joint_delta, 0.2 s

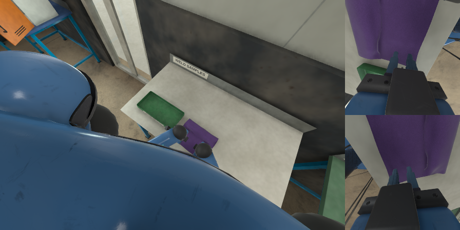R joints -44 -21 115 -10 -87 -34, 284 -70 36, 20 -4 -98, 96 -21 20, 25. L joints -35 -20 114 -4 -84 -67, 314 71 38, 20 -4 -98, -96 21 -20, 25. Torso joints 817. Base. Camera 85 27 861, 38 19 -90, 45 -90 0

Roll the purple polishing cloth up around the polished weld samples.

R527513489571451473500 L511519482534418488500 B500500500
